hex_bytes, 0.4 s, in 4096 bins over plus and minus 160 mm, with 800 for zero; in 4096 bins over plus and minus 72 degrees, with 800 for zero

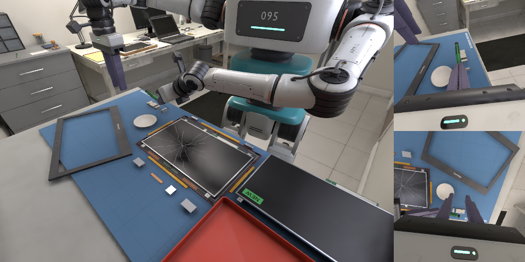R -278 286 646, 1 100 -1, -72 1 69, 36. L -143 361 660, -54 60 59, 74 0 68, 1. Base. Camera 443, -1 61 79, 100 2 0

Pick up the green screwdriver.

78B4B465C97A816835B7F6DB6B14117EF9B3805FFF800800800
